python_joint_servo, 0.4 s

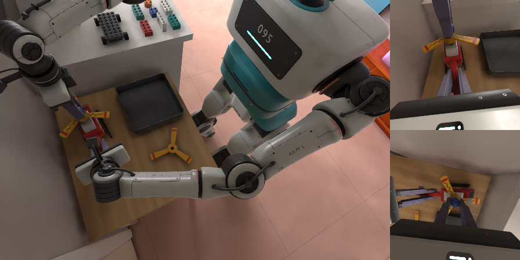R joints 90 14 -86 44 87 -93 -149, 624 -164 156, -1 0 -100, -2 -100 0, 29. L joints 67 4 -65 37 -80 64 -69, 618 -70 68, 4 -71 -71, -100 -6 0, 18. Torso joints 333. Base. Camera 523 232 721, -30 -28 -91, -85 50 13
right.servo_j([1.573, 0.242, -1.499, 0.765, 1.523, -1.629, -2.598])
right.gripper.move(0.029)
left.servo_j([1.176, 0.066, -1.129, 0.645, -1.402, 1.115, -1.202])
left.gripper.move(0.018)
torso.move(0.333)
base.move(0.000, 0.000, 0.000)

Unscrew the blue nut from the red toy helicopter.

right.servo_j([1.569, 0.242, -1.484, 0.761, 1.514, -1.631, -2.869])
right.gripper.move(0.043)
left.servo_j([1.177, 0.065, -1.128, 0.643, -1.401, 1.118, -1.205])
left.gripper.move(0.000)
